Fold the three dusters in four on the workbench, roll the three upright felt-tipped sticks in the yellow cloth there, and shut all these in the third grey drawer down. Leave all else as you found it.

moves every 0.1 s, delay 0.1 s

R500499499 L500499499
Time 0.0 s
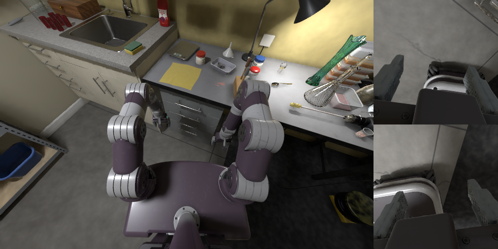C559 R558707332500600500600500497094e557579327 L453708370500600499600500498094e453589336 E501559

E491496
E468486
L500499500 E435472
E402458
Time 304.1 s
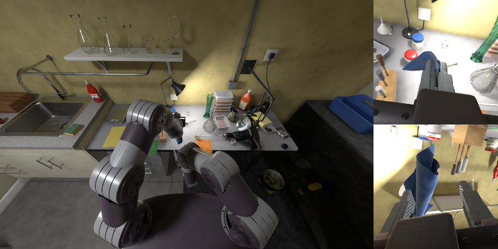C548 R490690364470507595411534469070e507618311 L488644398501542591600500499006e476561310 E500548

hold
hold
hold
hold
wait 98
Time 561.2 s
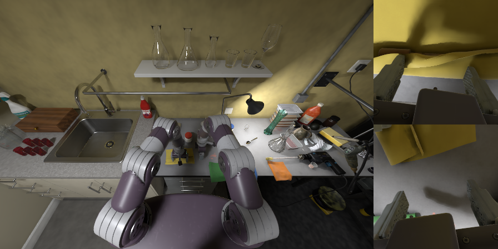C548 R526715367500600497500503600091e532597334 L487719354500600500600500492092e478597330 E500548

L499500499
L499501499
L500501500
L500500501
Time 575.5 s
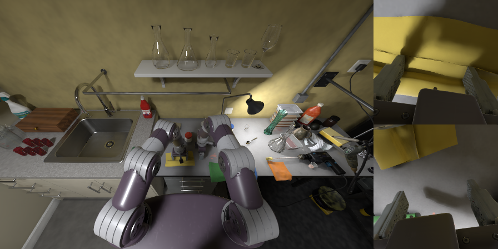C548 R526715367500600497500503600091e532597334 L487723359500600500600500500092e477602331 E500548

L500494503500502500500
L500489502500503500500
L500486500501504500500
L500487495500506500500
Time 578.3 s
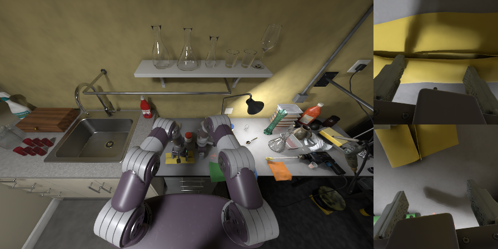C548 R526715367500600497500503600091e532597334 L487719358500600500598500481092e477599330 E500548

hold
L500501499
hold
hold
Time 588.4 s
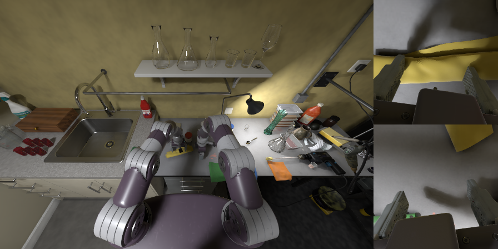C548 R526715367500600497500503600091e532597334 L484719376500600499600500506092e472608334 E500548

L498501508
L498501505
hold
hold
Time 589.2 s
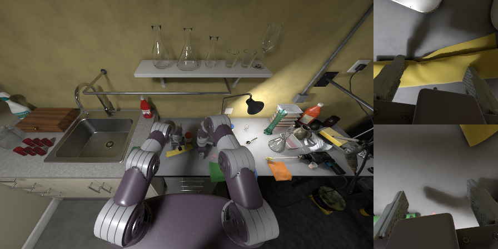C548 R526715367500600497500503600091e532597334 L484719380501600500600499505092e471610335 E500548

R499498500501498500500 L499495498
R498497500501497500493 L499490498
R498496499502495500500 L498485498
R497496500503494500493 L497484496
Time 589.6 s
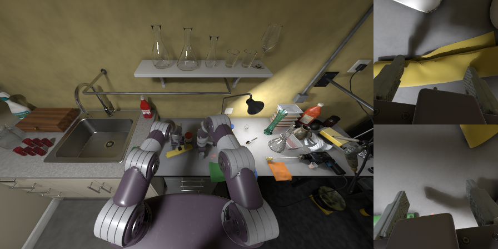C548 R526714367500600497497503600084e532597334 L483718379501600500600499504092e471608334 E500548

R495496501503494500500 L495486495500501500500
R494497501502494500494 L493488493
R492497502502494501500 L490490491499501500500
R490497502503495501494 L486491490
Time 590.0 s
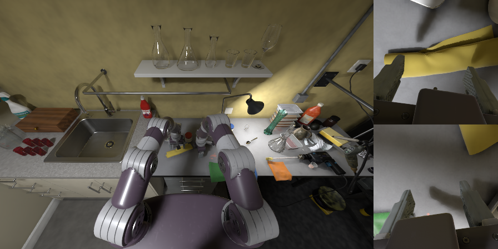C548 R524713368500600501488499599071e530595333 L481712377501600500600499504092e470601334 E500548

R489498502503495501500 L483492487499501501500
R488498502503495501494 L481493485499501501500
R487498502503495500500 L480494484498501500500
R485498502503495500494 L480495483
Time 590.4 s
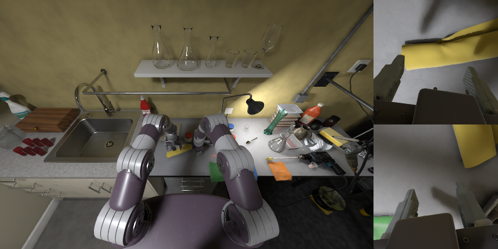C548 R519713370498600505480495598059e528595332 L474709372500600499600500502092e466594333 E500548

R484499503503495501500 L480495483499501500500
R484499503503496501493 L481496483
R483499504504496501500 L484496483498501501500
R481499506504496502494 L486496482497500501500
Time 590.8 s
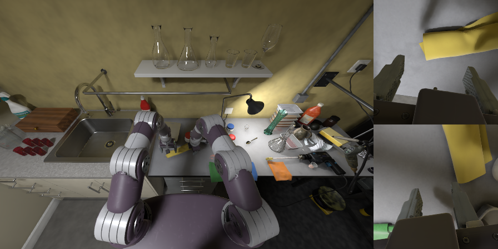C548 R513712371497600509473490596046e524595331 L466707366501600498600499501092e461589332 E500548

R477500508505496502500 L486496482497500500500
R475501509505496502493 L487497481496500500500
R476503509505496502500 L488498480496500500500
R482504508505497502497 L489498481
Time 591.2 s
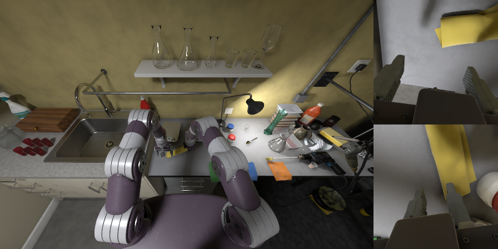C548 R503713375494599516467483593033e519597330 L460705358501600493600499500092e457586330 E500548

R490504505506498502500 L492498483498500501500
R496505503505499502500 L495499487
R499507501504499502500 L497499491499500500500
R500505500503500502500 L499499493
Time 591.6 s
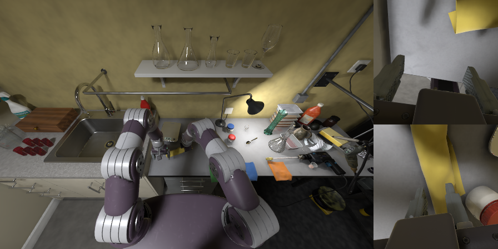C548 R498715378491597523465476590030e516601330 L456705351500600490600500500092e455584329 E500548

R500502499
hold
hold
hold
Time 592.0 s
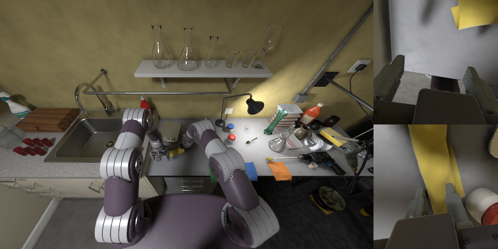C548 R497717378490596525465473590030e516602330 L455705350500599490600500500092e454583329 E500548

R501499499
hold
R502500500
R503501500
R504502501
R505502502500500500503
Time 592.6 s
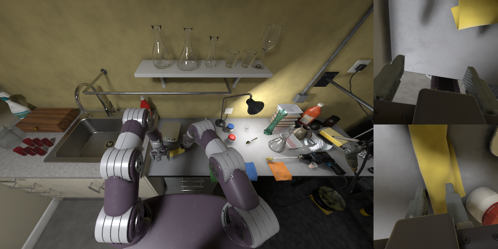C548 R498717379490596525465473590030e517602330 L455705350500599490600500500092e454583329 E500548

R504503501
R503504501
R502505500
R501506500
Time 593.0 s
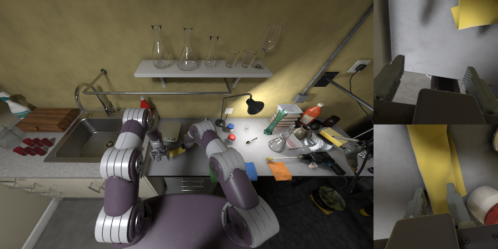C548 R499719380490596525465473590033e518604331 L455705350500599490600500500092e454583329 E500548

R500505500500500500500
R500505500
R500504499
R500502499
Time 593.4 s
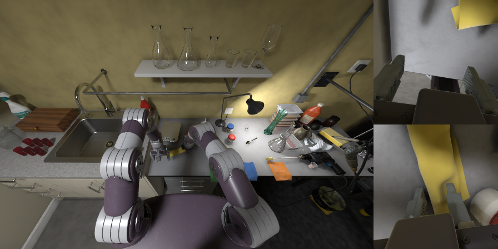C548 R499722380490596524465474590033e518607331 L455705350500599490600500500092e454583329 E500548

R500501499
hold
hold
R500501499500500500497
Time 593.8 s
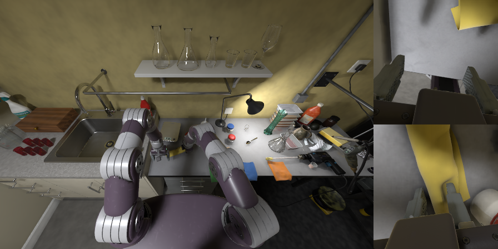C548 R499723380490596525465473590033e518608331 L455705350500599490600500500092e454583329 E500548

hold
R500500500500499500497
hold
R501500499500500500497
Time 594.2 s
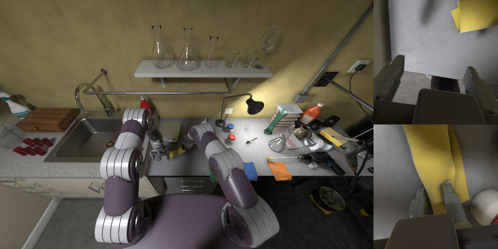C548 R499723380490597524464474590027e518608331 L455705350500599490600500500092e454583329 E500548

L500499499
R500500499500500500497
R500500499
R501500499500500500497
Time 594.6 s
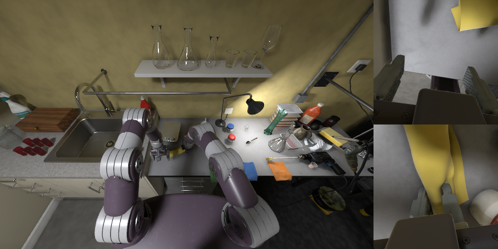C548 R499723380490596524464474590023e518608331 L455705350500599490600500500092e454583329 E500548

hold
R500500499500500500497
hold
hold
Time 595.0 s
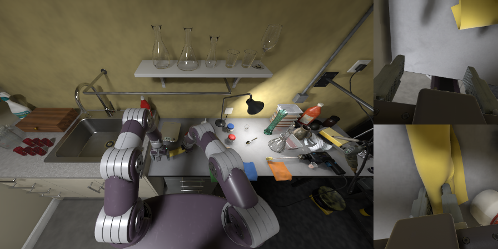C548 R499723380490596525464473590021e518608331 L455705350500599490600500500092e454583329 E500548

hold
R501498497499500500500
R502495496498500499500
R502495495498500499497
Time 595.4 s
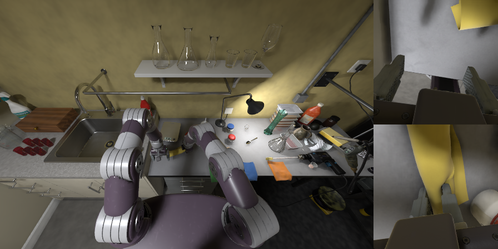C548 R500722379490597524464474590021e518607331 L455705350500599490600500500092e454583329 E500548

R502496494497500499500
R504498491497500499497
R505498488497500499500
R506498486496500498500
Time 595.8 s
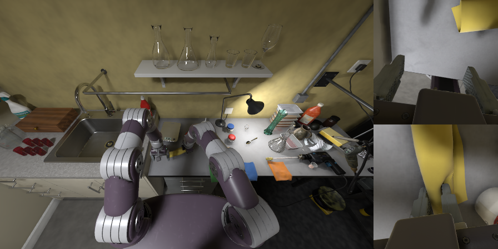C548 R501721376492598520464479591020e518605331 L455705350500599489600500500092e454583329 E500548

R506498486496500498500
R507500484496500498500
R507499484496500499500
R506499485496500499500
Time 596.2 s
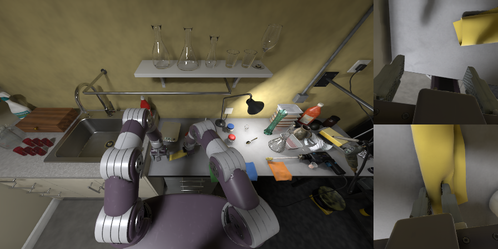C548 R503721370495599514463485592020e518603330 L455705350500599489600500500092e454583329 E500548

R506499485496500498500
R506499484496500498500
R507499484497500499500
R507500483497500499500
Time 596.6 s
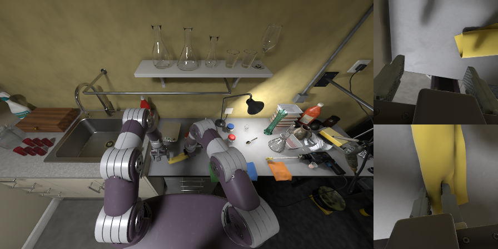C548 R506721364497600508463491593020e518601330 L455705350500599489600500500092e454583329 E500548

R507500483497500499500
R507499483496500498500
R507499484496500498500
R506500486497500499500
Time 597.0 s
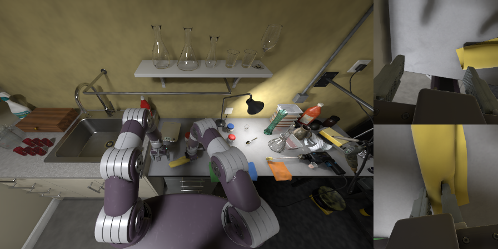C548 R509721357499600503463496593020e518599329 L455705350500599489600500500092e454583329 E500548

R504499489497500499500
R503497492496500498500
R502494496496500498500
R501491499495500498500
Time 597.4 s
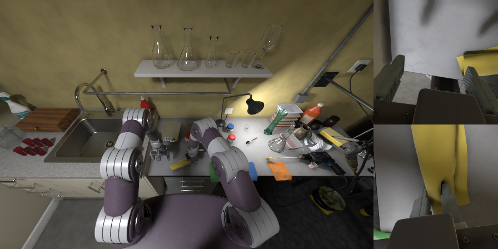C548 R510720353501600498463502593020e518598329 L455705350500599490600500500092e454583329 E500548

R500488500495500498500
R499489502494500498500
R498491505494500498500
R498494507494500498500
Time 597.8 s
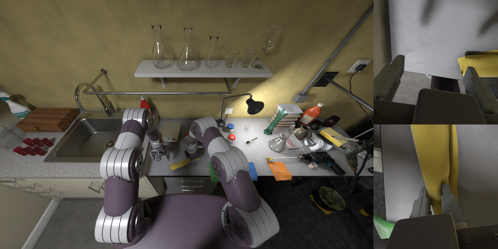C548 R510716354504599490463511592020e518596329 L455705350500599490600500500092e454583329 E500548

R497495507495500498500
R498496504496500498497
R499497503498500499500
R500498501499500500500
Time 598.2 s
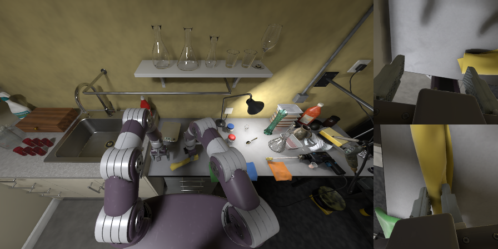C548 R509714356507598483464518591020e518599330 L455705350500599490600500500092e454583329 E500548

R500499499
hold
hold
hold
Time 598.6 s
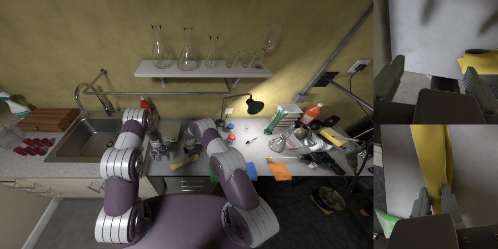C548 R508714357506598482464519591020e518600331 L455705350500599490600500500092e454583329 E500548

hold
hold
hold
R502500500
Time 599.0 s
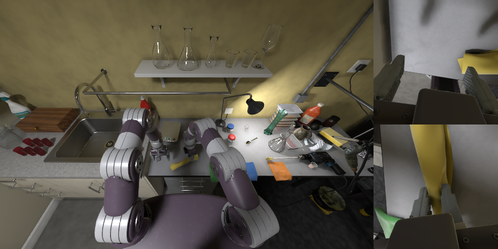C548 R508714357506598482464519591020e518600330 L455705350500599490600500500092e454583329 E500548

hold
hold
hold
hold
hold
